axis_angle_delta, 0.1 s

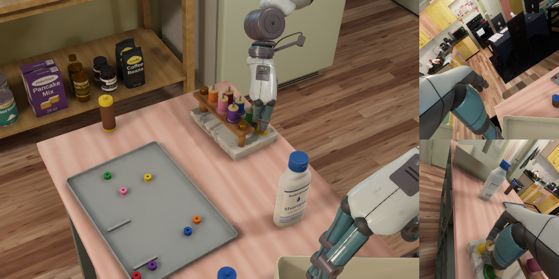R 406 -474 947, 0 0 -100, 58 81 0, 10, tips 22 36 153, 24 78 155, 9 56 79. L 687 158 1330, 0 0 -100, -100 0 0, 119, tips 22 14 152, 30 -130 154, 6 -130 154. Base. Camera 1052 411 1886, -35 -64 -68, -88 47 2

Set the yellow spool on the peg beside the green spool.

right position: 0.0 0.0 0.0; gripper: 0.0; thumb: 0.0 0.3 0.0; index: 0.0 -0.3 0.0; middle: 0.0 -0.1 0.1
left position: 0.0 0.0 0.0
base: 0.0 0.0 0.0
